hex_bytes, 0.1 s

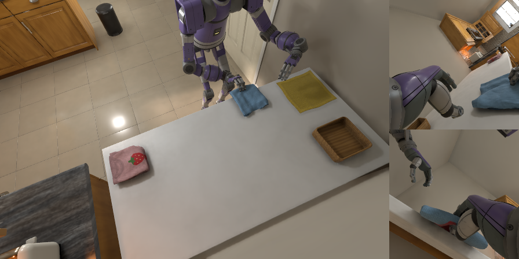R 231 1018 821, 37 21 -90, 8 -98 -20, 6, tips 16 42 121, 20 62 124, 4 63 123, -13 62 122. L 437 900 808, -36 74 -56, 40 67 63, 48, tips 15 -15 125, 21 -78 125, 4 -78 125, -12 -79 122. Base. Camera 1833, -8 88 47, 100 9 0

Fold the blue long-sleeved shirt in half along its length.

7FA7F4807800800800FFF800800800800800800800800800800800800800800800800800800801800800800800800800800800800800800800800800800
